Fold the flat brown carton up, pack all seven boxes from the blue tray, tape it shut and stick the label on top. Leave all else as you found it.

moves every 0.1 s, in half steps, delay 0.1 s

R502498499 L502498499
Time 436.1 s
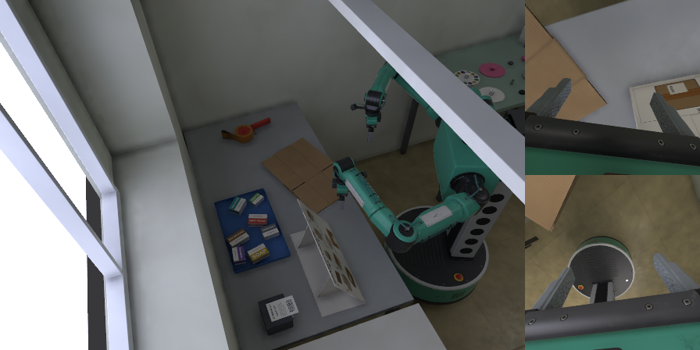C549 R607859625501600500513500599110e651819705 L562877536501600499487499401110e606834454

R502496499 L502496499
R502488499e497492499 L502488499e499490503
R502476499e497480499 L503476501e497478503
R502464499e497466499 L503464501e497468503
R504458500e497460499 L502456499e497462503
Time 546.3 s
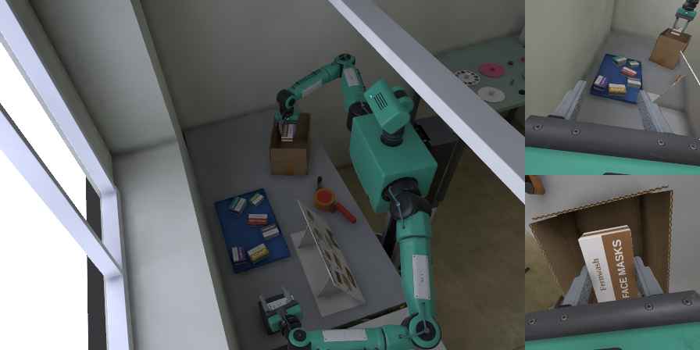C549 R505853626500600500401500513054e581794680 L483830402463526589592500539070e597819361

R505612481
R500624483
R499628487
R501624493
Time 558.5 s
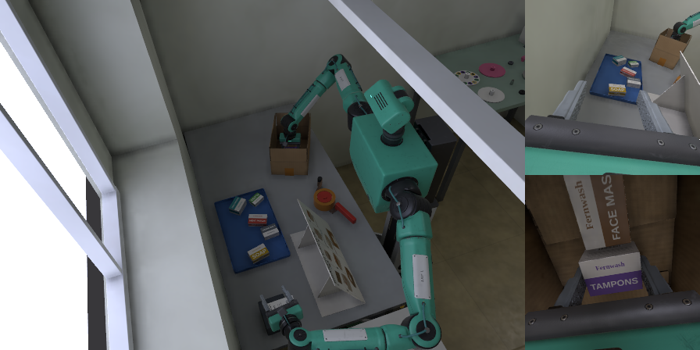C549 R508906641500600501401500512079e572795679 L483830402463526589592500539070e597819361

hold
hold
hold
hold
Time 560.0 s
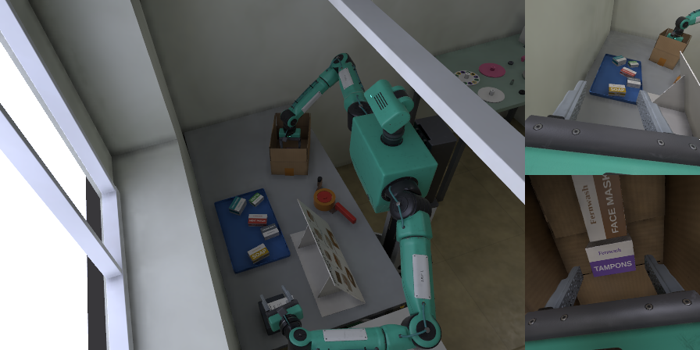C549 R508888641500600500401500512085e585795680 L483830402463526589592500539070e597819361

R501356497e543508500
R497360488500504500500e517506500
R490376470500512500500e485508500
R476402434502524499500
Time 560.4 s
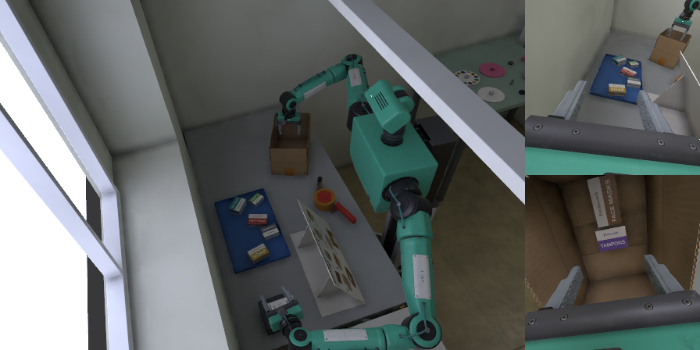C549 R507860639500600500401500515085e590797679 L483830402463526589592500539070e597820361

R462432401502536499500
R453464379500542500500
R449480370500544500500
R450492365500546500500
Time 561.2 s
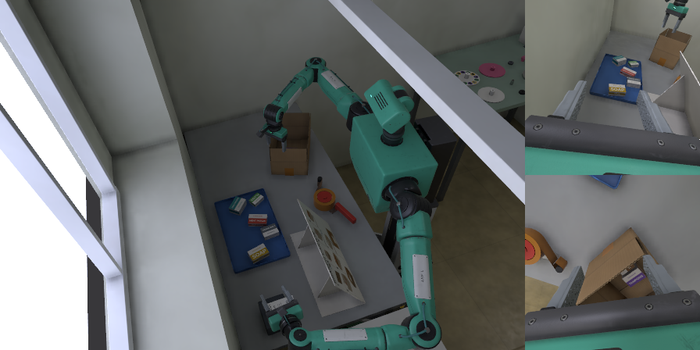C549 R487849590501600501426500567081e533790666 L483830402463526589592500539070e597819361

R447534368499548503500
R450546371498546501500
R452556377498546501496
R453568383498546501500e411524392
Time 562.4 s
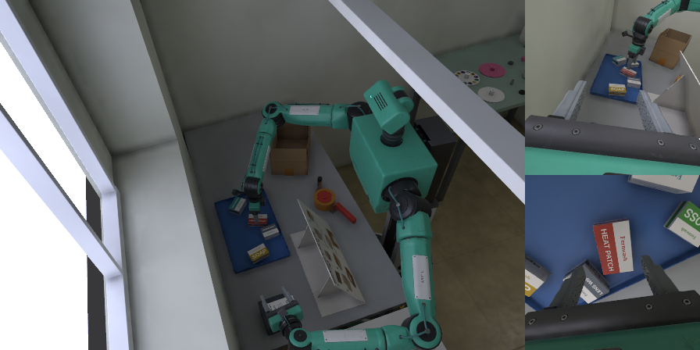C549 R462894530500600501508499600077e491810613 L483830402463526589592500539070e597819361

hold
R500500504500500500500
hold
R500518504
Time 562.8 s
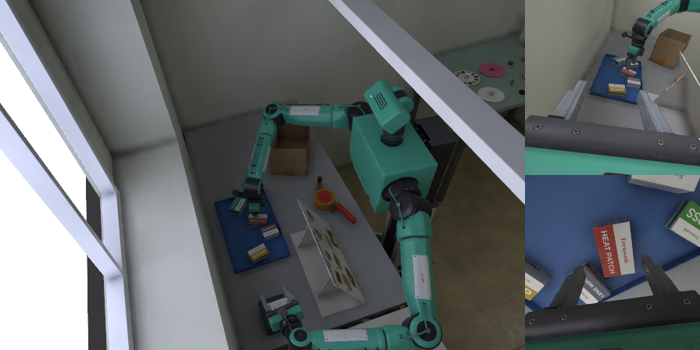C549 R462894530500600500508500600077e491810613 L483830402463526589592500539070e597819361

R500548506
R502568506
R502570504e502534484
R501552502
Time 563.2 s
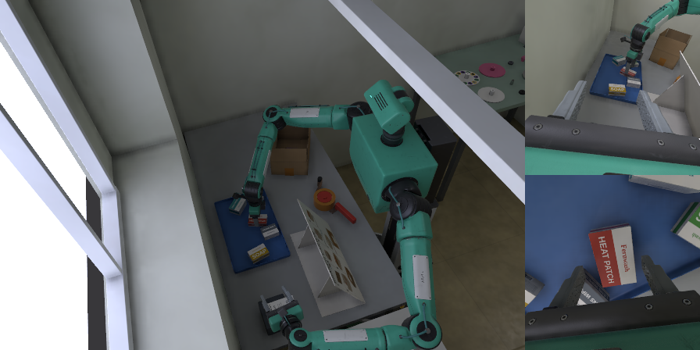C549 R462904531500600501508499600077e492816611 L483830402463526589592500539070e597819361

R502526504
hold
hold
R503498501500500500474
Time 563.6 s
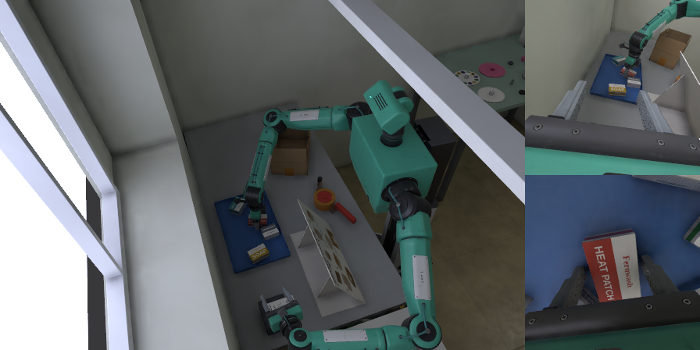C549 R462910531500600501508499600077e492818611 L483830402463526589592500539070e597819361

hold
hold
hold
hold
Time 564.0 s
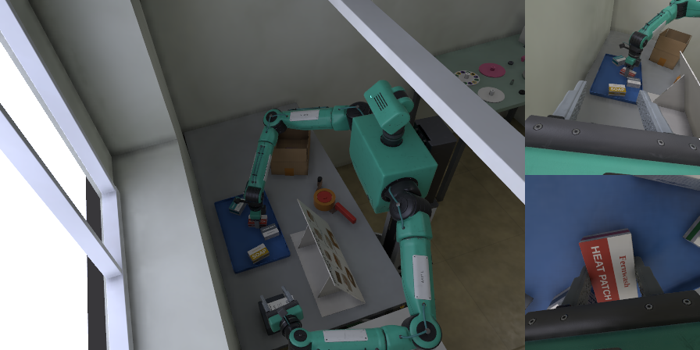C549 R462910531500600501508499600055e492818611 L483830402463526589592500539070e597819361

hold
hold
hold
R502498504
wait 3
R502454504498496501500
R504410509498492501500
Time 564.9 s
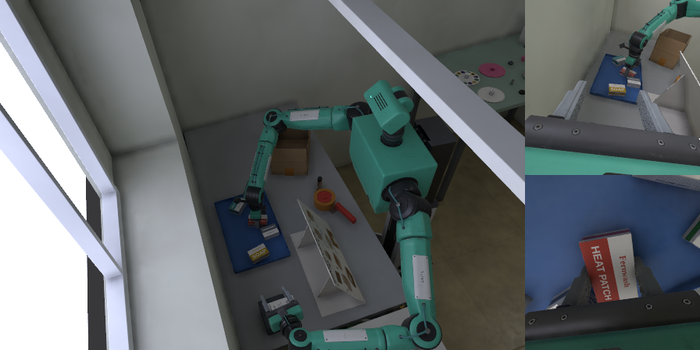C549 R462909531500600501508499600055e492817612 L483830402463526589592500539070e597819361

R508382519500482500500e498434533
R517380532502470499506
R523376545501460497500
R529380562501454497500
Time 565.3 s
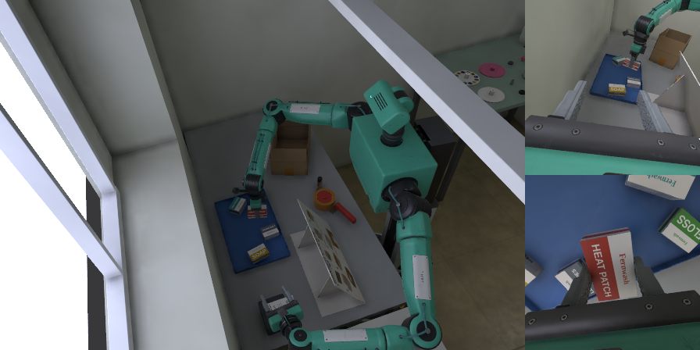C549 R464885535499600500492500600052e494803622 L483830402463526589592500539070e597819361

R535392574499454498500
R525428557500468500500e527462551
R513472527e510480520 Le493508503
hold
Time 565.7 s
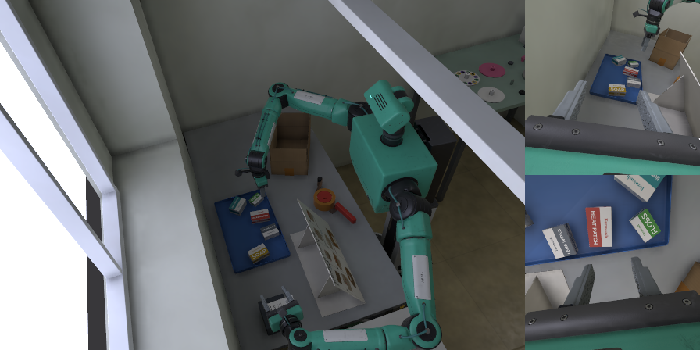C549 R469867547499600500466500594051e499795633 L483829402463526589592500539070e597819361

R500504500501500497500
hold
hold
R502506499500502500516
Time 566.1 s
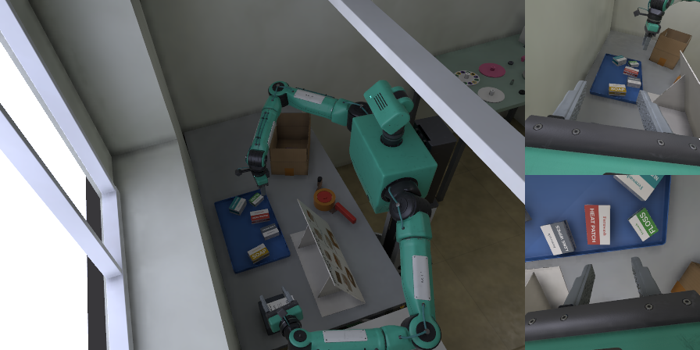C549 R469867546500600500466500594051e499795633 L483830402463526589592500539070e597820361

R493548483500510500500
R485596467498520501523
R481624458498526501500e474560441
R481618458499526503500
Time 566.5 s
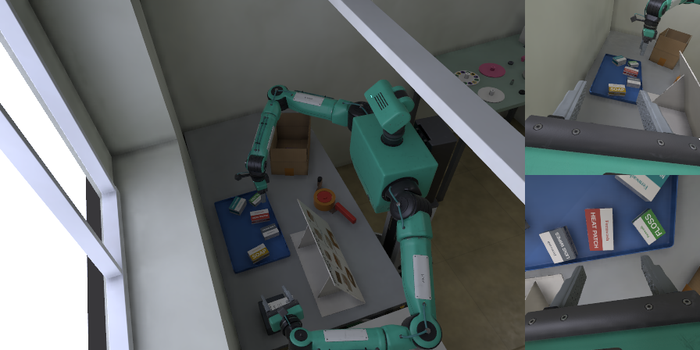C549 R467880542501600500475500597078e496803625 L483830402463526589592500539070e597820361

R489574472499516503500
hold
hold
hold
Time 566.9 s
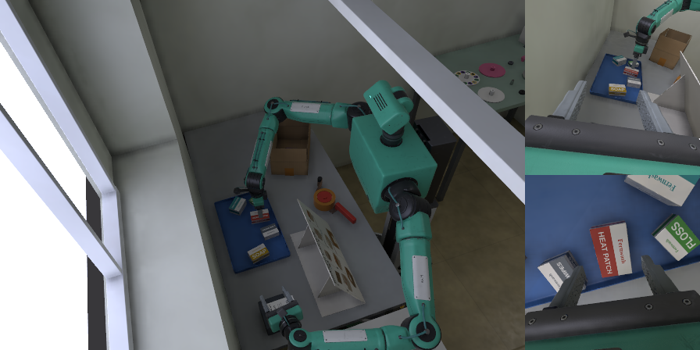C549 R465893537500600500484500599078e494808621 L483830402463526589592500539070e597820361

R501532502
R501566502
R502580504
R499564503
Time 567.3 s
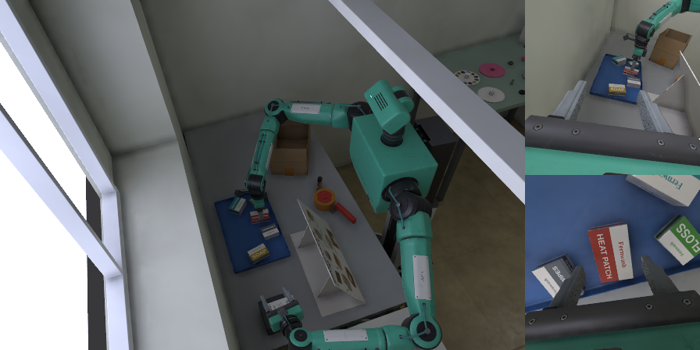C549 R465902537500600500484500599078e494814619 L483830402463526589592500539070e597820361

R502538504
hold
hold
R503498501500500500474
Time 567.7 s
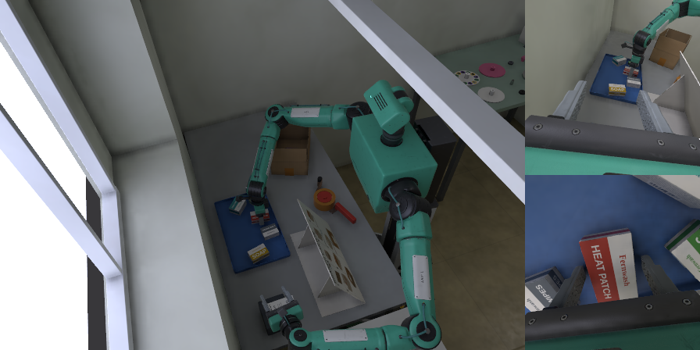C549 R465909538499600500484500599078e495817618 L483830402463526589592500539070e597820361

hold
hold
R501498502
hold
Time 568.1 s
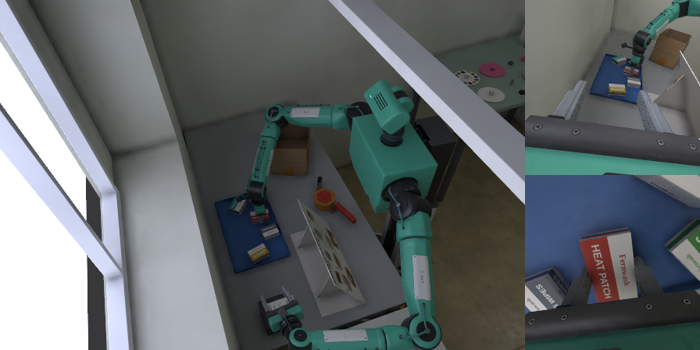C549 R465909538500600500484500599055e495817618 L483830402463526589592500539070e597820361

hold
R502452506500498500496e497472508
R506404509500492500500e498448520
R510370520500480500500e502428538
R519368536500470500500
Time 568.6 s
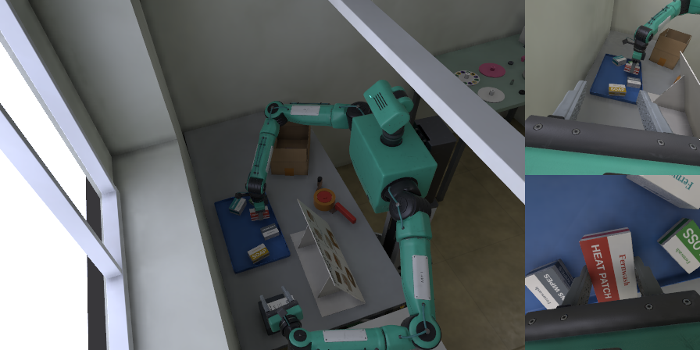C549 R465897538499600500480500598054e495808622 L483830402463526589592500539070e597820361

R524366553500462500500
R532372567502458499500
R538382584501454497500e549438584
R545396596501454497500
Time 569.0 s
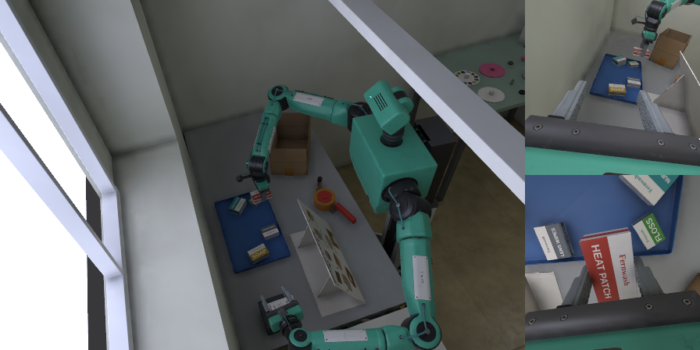C549 R470870549499600500454500589054e503794638 L483830402463526589592500539070e597820361

R551408609502454499500
R554422618502456499500
R558436627499456498500
R560448631499454498500
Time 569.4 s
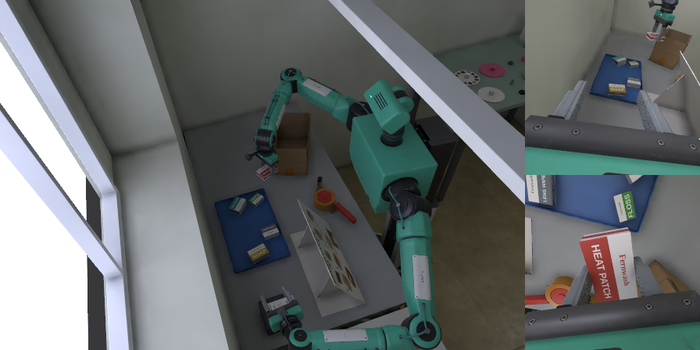C549 R481852571499600500428500570054e523789659 L483830402463526589592500539070e597820361

R563464634502454499500
R564476636502456499500
R564490636502456499500
R561504635502456499500
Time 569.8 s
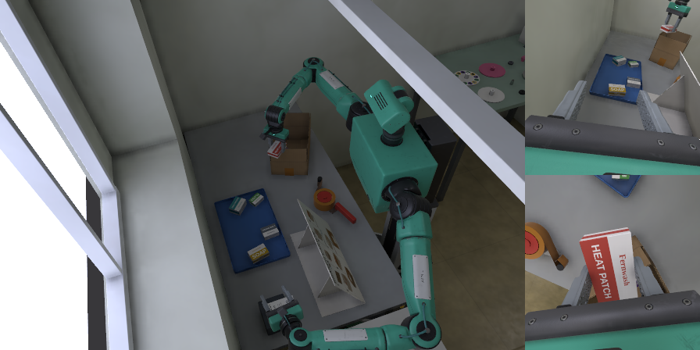C549 R494845598499600499410500544054e554792675 L483830402463526589592500539070e597820361

R560526633502454499500
R556540622499458498500e644524519
R537530576500472500500e587518506
R514510529
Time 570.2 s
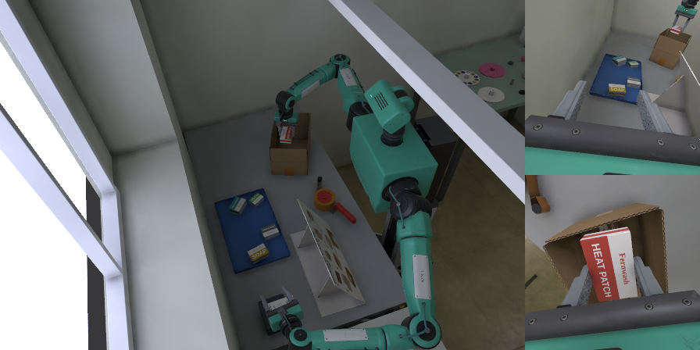C549 R506851624500600499401500515054e582796680 L483830402463526589592500539070e597820361

R501500502502498499500
hold
R501504497
R502538495
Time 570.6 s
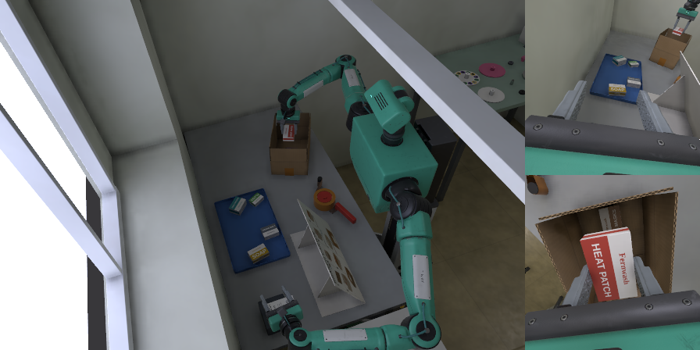C549 R506851625500600500401500513054e582796680 L483830402463526589592500539070e597820361

R501576491
R499604487
R498610486
R498612486
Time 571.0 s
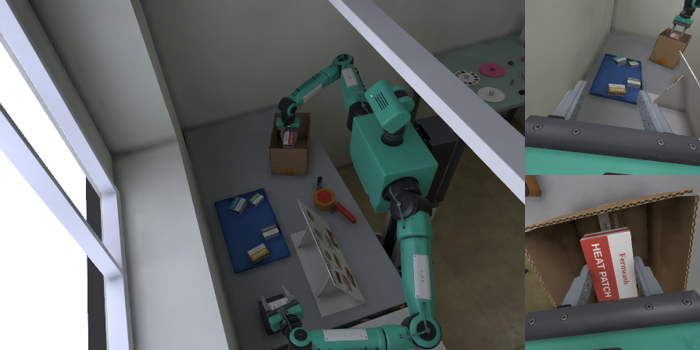C549 R506868623500600500401500513054e576795679 L483830402463526589592500539070e597820361

R501608491
R502600495
R502588499
R500572500
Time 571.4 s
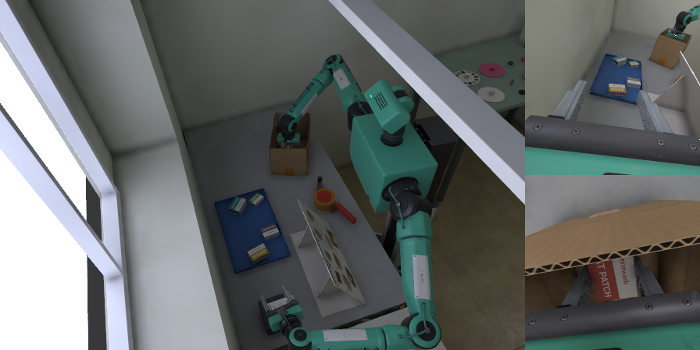C549 R506890621500600500401500512054e566795678 L483830402463526589592500539070e597820361

R500558500498500501518
R502532499
hold
hold
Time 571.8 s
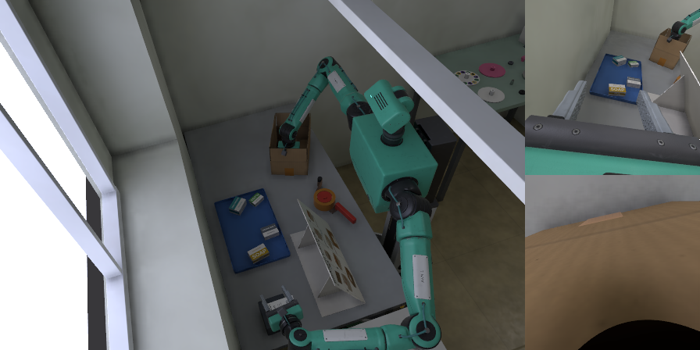C549 R506901621500600499401500512072e562796677 L483830402463526589592500539070e597820361

hold
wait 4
R502500499
hold
R502498499
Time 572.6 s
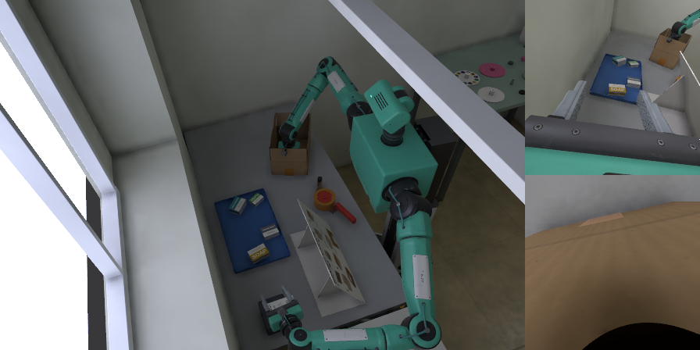C549 R506901621500600499401500512072e561796677 L483830402463526589592500539070e597820361

R502498499
hold
R502492499
R503456501
R503414501
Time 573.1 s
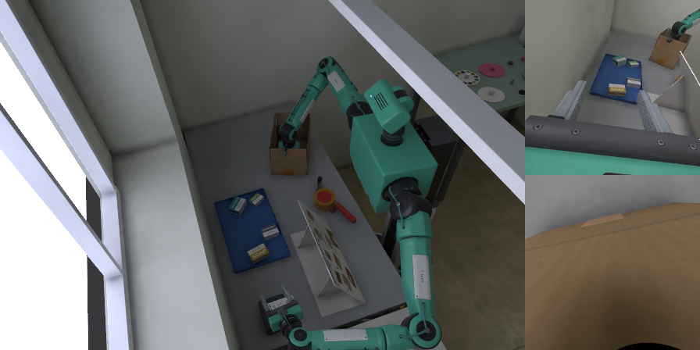C549 R506897621500600499401500512072e563796677 L483830402463526589592500539070e597820361

R503382501e558496511 Le496504502
R503370501e556502510
R501362502e545504505
R499358498502498499500e525502503
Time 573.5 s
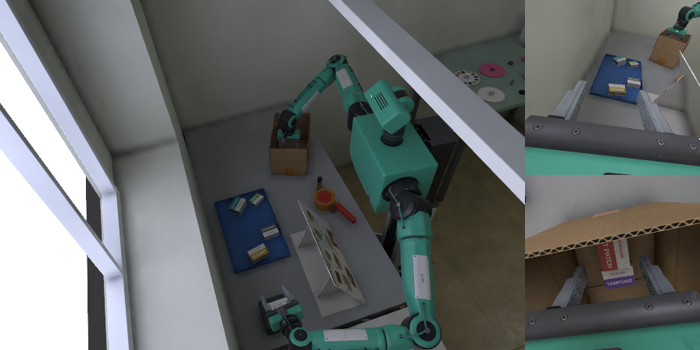C549 R506872621500600499401500513072e575795679 L483830402463526589592500539070e597820361

R485368480503490501500e484502498
R467390457502482499500
R445426427502472499500
R424456403500464500500
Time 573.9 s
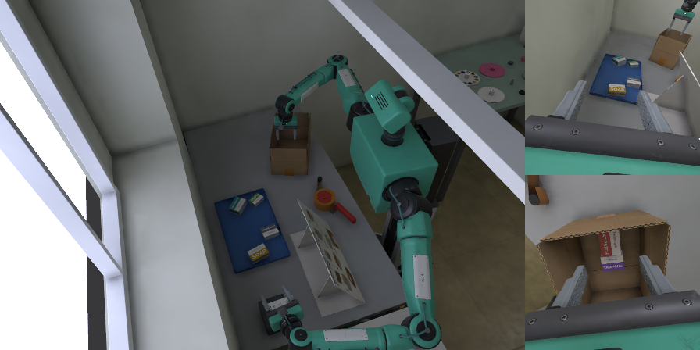C549 R499849613500600500400500501072e565794678 L483830402463526589592500539070e597820361

R414488390500460500500
R413512386500460500506e344476436
R417536391500460500500e359480428
R420554394500460500500
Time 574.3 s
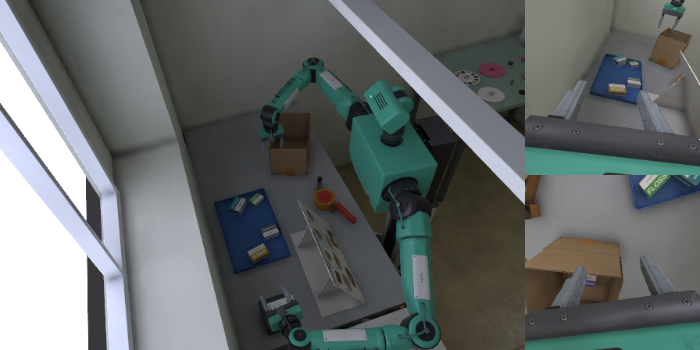C549 R480851590500600500404500472078e534789666 L483830402463526589592500539070e597820361

R427574405498460501500
R432590413498460501500
R443608428499460503500
R451622438499460503500e432544428
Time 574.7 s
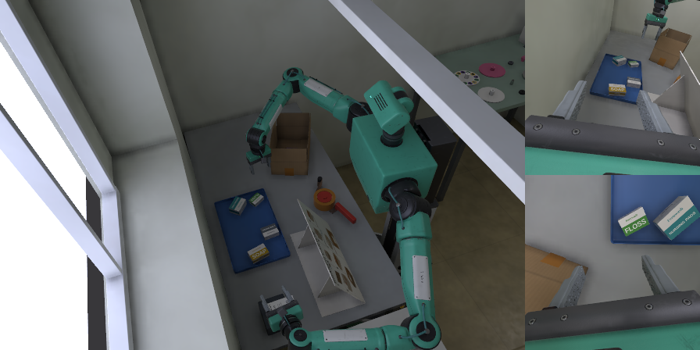C549 R466869572501600500416501446078e513794650 L483830402463526589592500539070e597820361

R463632452499460503503e444550432
R473628466498462501500e456550440
R487586484498476501500e477538464
R495534498499490503500e492518486
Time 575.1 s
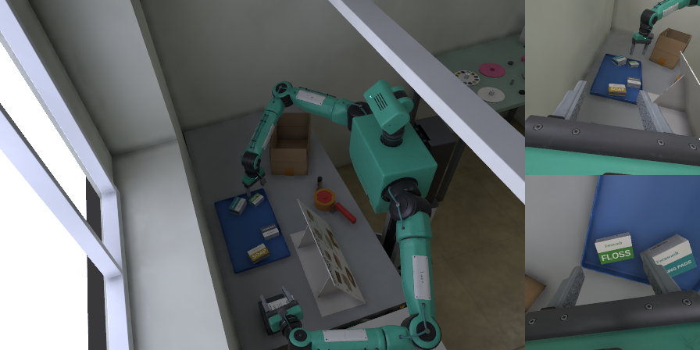C549 R460893564501600500431501427081e504803638 L483830402463526589592500539070e597820361

R500502504
hold
hold
hold
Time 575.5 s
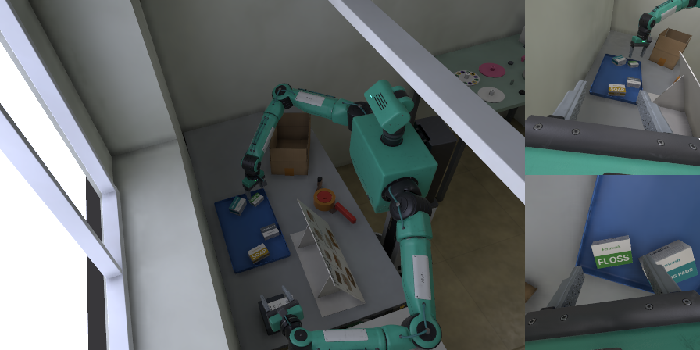C549 R460893564499600500432499427081e504803638 L483830402463526589592500539070e597820361

hold
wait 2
R502498504
hold
hold
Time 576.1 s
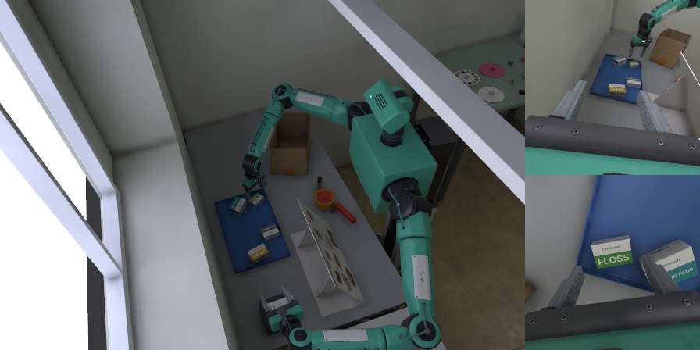C549 R460893564499600500432499427081e504803639 L483830402463526589592500539070e597820361

hold
R501532502
R501566502
R501580502500498500500
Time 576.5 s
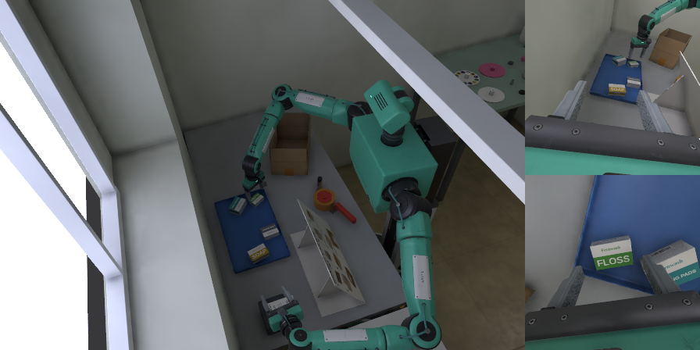C549 R460900564500600500432500427081e503806637 L483830402463526589592500539070e597820361

R498566501
R501538502
R503512501
hold
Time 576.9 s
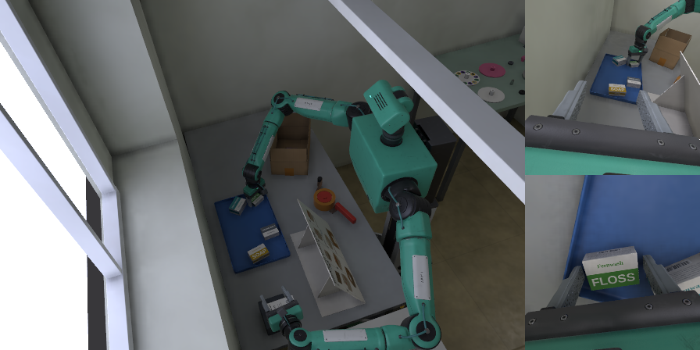C549 R459909565500600500433500426081e503811635 L483830402463526589592500539070e597820361

R503498501500500500479
R501498502
hold
hold
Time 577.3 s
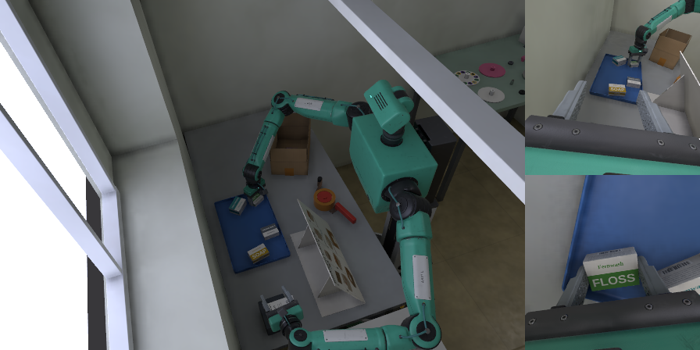C549 R459909565500600500433500426063e503811635 L483830402463526589592500539070e597820361

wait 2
R503454503500502500500
R506408509500506500500e507454523
R512376519500514500500e518440538
R521370530500522500500e527440545
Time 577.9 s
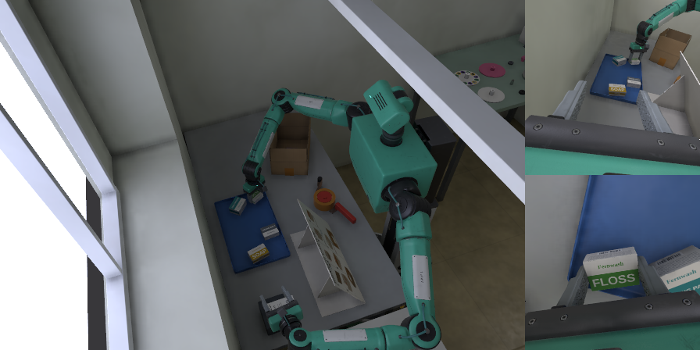C549 R460897565499600500430499428063e505803640 L483830402463526589592500539070e597820361

R529370544500528500500
R536376557499532498500
R544384571499534498500
R552394585501534497500
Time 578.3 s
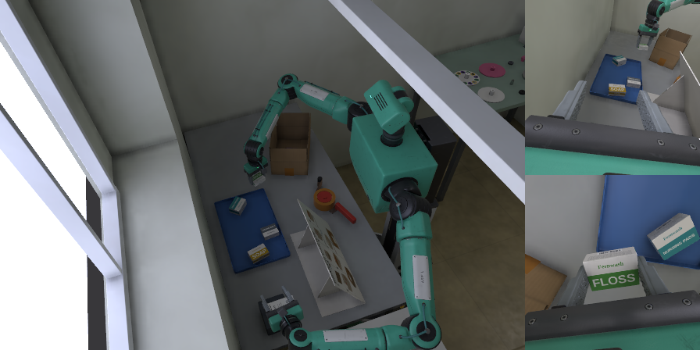C549 R466871575499600499417499444063e517793654 L483830402463526589592500539070e597820361

R558408595502534499500
R564418604500534500500
R569436610500532500500
R572446618499534498500
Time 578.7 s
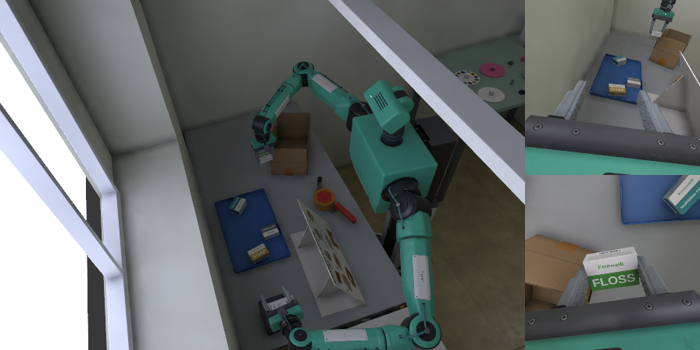C549 R478852594499600499406499465063e539791669 L483830402463526589592500539070e597820361

R572462620501534497500
R576476623501534497500
R576492624502534499500
R576506624500534500500e646528520
